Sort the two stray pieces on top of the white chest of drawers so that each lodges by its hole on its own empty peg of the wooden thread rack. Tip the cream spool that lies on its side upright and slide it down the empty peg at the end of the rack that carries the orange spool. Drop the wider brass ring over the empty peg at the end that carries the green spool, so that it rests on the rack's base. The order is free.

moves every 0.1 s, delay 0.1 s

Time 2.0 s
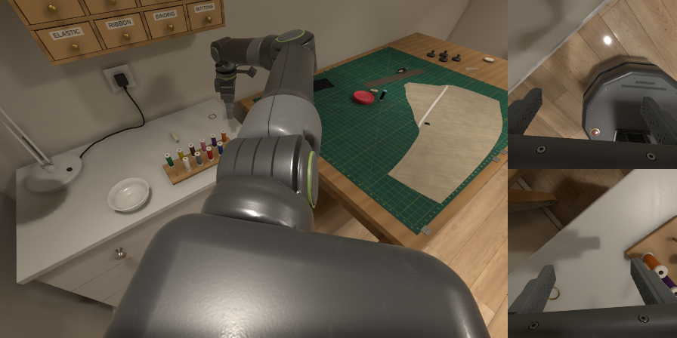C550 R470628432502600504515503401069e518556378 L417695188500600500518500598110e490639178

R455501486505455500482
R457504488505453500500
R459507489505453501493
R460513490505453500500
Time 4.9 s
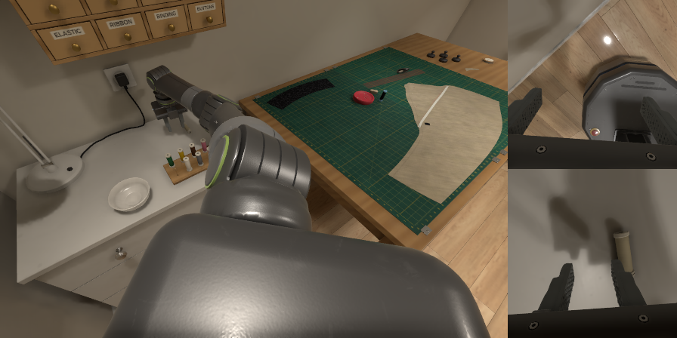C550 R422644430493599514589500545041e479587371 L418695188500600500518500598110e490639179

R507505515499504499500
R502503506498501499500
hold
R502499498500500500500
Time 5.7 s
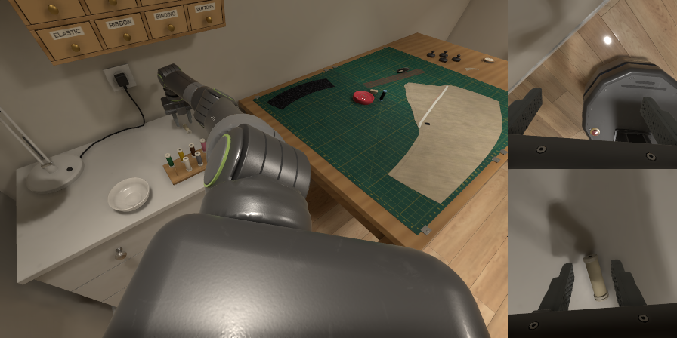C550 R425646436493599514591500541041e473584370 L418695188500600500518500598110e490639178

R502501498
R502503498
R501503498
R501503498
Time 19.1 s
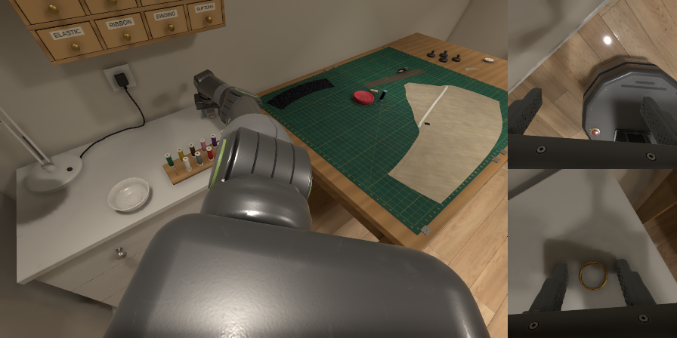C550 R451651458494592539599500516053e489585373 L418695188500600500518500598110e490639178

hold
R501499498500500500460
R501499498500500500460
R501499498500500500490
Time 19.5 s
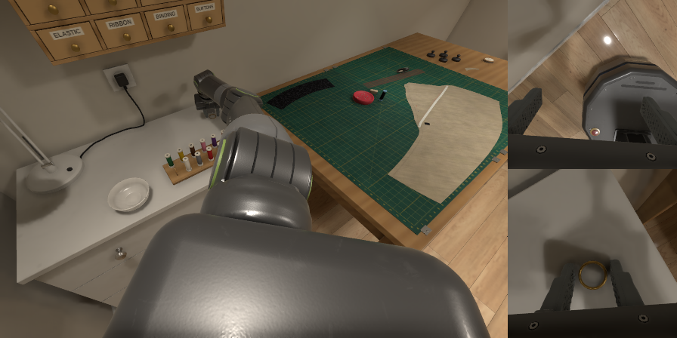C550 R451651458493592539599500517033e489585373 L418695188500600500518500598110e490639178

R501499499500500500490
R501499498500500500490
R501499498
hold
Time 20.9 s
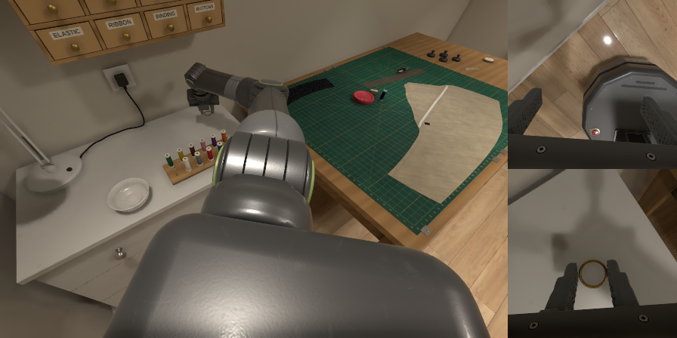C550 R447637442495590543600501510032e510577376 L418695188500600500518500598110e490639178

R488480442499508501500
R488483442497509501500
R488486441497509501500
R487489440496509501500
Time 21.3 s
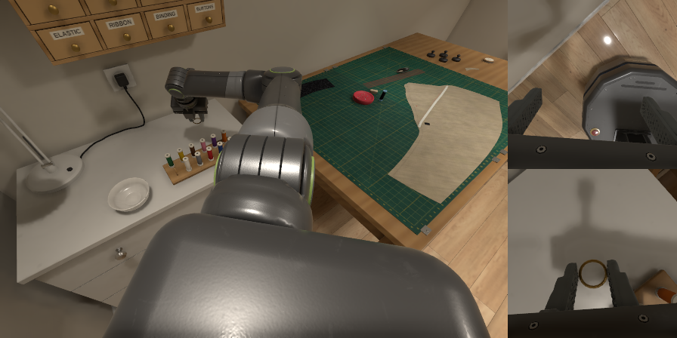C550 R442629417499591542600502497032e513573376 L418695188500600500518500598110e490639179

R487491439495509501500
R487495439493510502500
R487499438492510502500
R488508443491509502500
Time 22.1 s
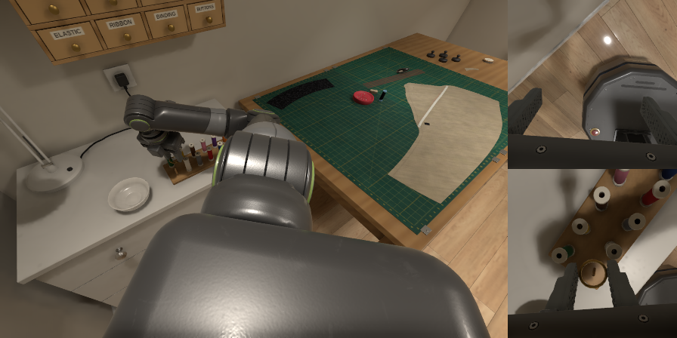C550 R432634373504597522596502474032e500600366 L418695189500600500518500598110e490639179

R501506498
R501500499500500500500
hold
hold
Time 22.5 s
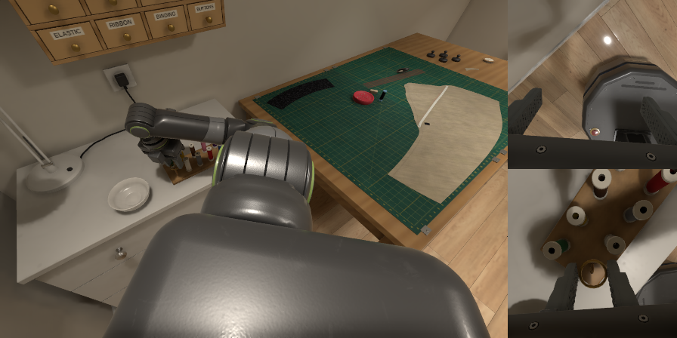C550 R432638372505598521597501475032e500602365 L418695189500600500518500598110e490639179

hold
hold
R500499500
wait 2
R501507498501500500500
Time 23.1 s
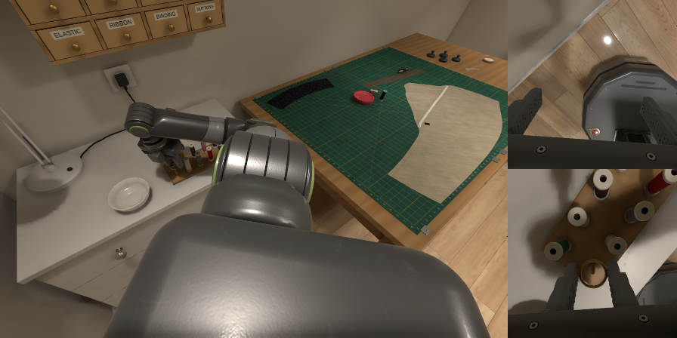C550 R432638373505598521597501475032e500602365 L418695189500600500518500598110e490639179

R501515497503500499500
R501518497504500499500
R501518498504500499500
R501514498503500499500
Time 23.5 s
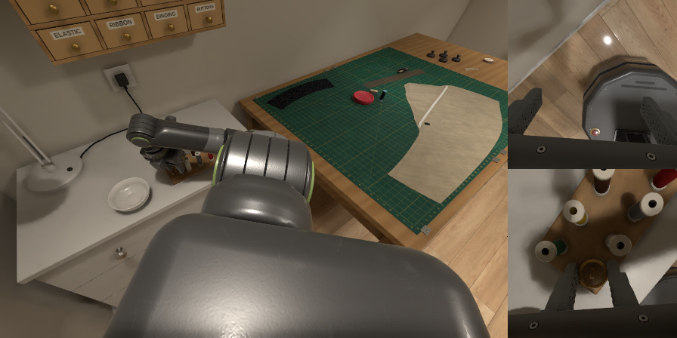C550 R432645372506597525597500475032e499610359 L418695189500600500518500598110e490639179

R501509499
R501504499
R501501499501500500500
hold
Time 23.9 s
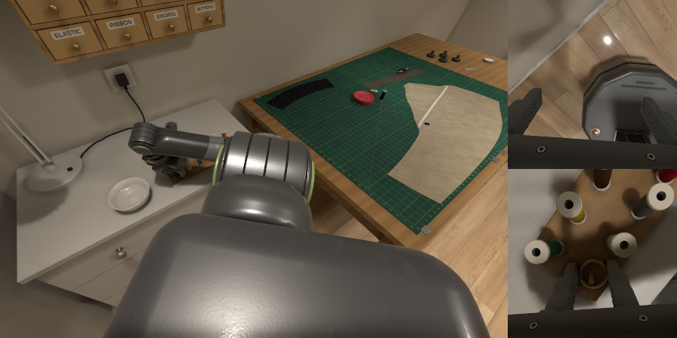C550 R432648372507596527597500475032e499612357 L418695189500600500518500598110e490639179

hold
R501499499499500500510
R501499499499500500507
hold
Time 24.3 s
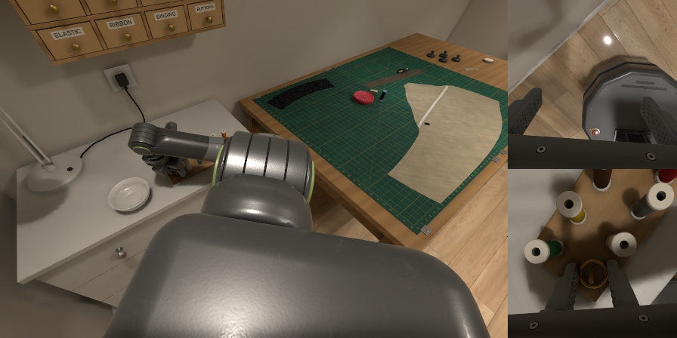C550 R432648372507596527597500475032e499612357 L418695189500600500518500598110e490639179

hold
hold
hold
R500497499
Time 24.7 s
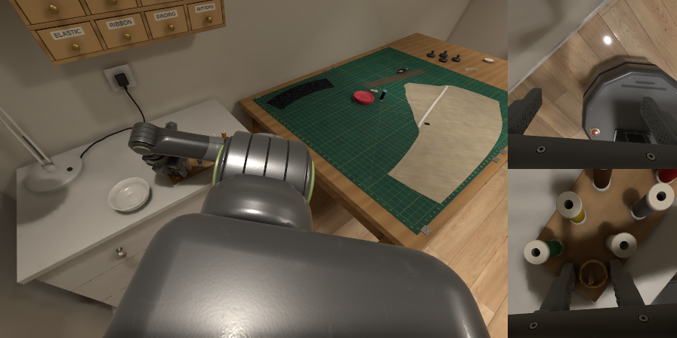C550 R432648372507596527597500475039e499612357 L418695189500600500518500598110e490639179

R500489499499501501500
R501478498497502502500
R502467494495505504500
R504460488495507506504
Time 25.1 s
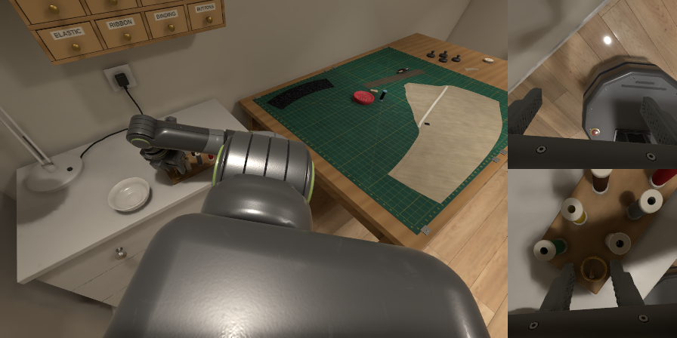C550 R432640371505597522596502471039e500604363 L418695189500600500518500598110e490639179

R507460477495504506500
R510464467495500505538
R515469465497496502500
R519474469498494500540
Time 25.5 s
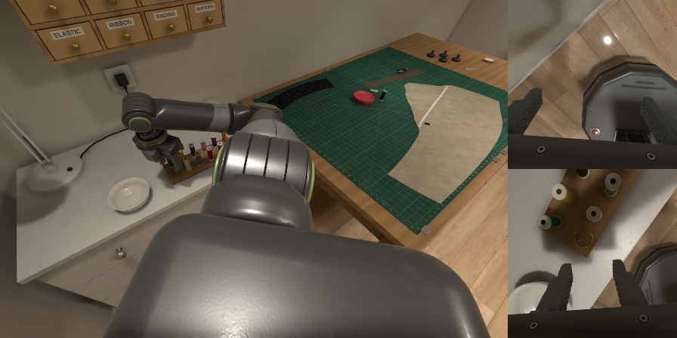C550 R436624359498599517595507470058e503590371 L418695188500600500518500598110e490639179

R519480479499495498540
R517486488500496498537
R510493494
R504497497
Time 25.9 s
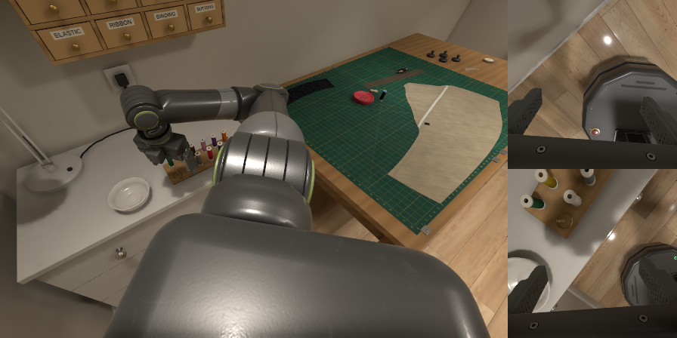C550 R442618353499599516597505475110e506581375 L418695189500600500518500598110e490639179

hold
hold
hold
hold
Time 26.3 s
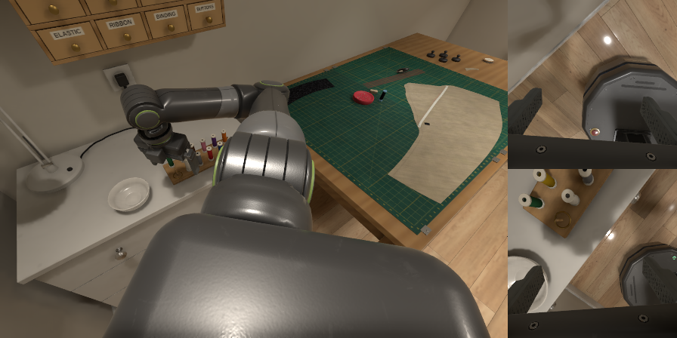C550 R442618353499599516597505475110e507581375 L418695189500600500518500598110e490639179

hold
hold
hold
hold
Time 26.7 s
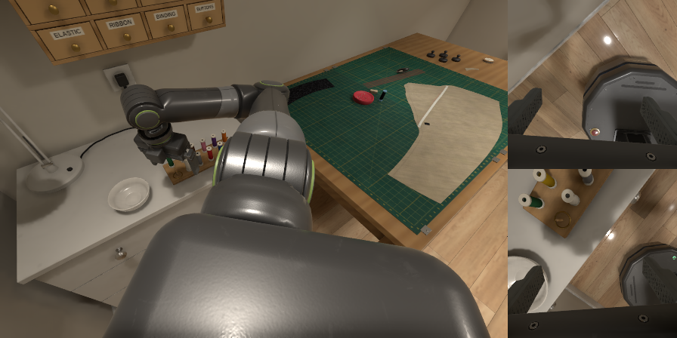C550 R442618353499599516597505475110e506581375 L418695189500600500518500598110e490639179

done
